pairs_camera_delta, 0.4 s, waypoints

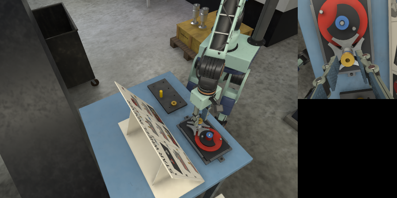R 216 84 809, 7 65 76, -83 46 -32, 37. Base. Camera 1655, -7 -65 -76

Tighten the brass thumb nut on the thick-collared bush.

position x=-1 y=+0 z=+0 rotation rx=-3.9 ry=-36.0 rz=-41.7 | base forward=+0 left=+0 turn_left=+0.0
